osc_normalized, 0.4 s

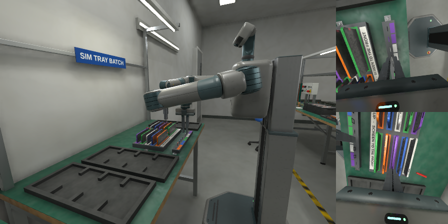R 605 -88 921, 0 0 -100, 100 1 0, 2. L 420 3 857, 0 0 -100, -100 0 0, 14. Base. Camera 152 997 1193, 37 -91 -19, -93 -37 -2

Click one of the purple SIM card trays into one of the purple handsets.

[-0.001, 0.003, 0.000, 0.000, 0.000, 0.000, 1.00, 0.000, 0.000, 0.000, 0.000, 0.000, 0.000, 0.79, 0.000, 0.000, 0.000]
